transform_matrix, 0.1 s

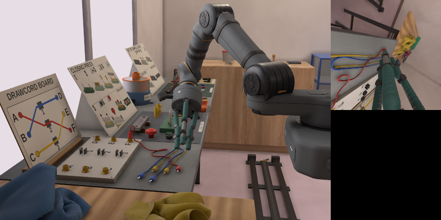R 454 -71 64, -3 76 -65, -90 26 35, 25. Base. Camera 297 1024 457, 18 -95 -25, -98 -19 0
matrix: -0.428 -0.903 -0.033 0.454 -0.598 0.256 0.760 -0.071 -0.677 0.345 -0.650 0.064; gripper: 0.025
base: 0.000 0.000 0.000

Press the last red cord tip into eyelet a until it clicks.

matrix: -0.474 -0.880 -0.024 0.450 -0.538 0.268 0.799 -0.068 -0.697 0.392 -0.601 0.052
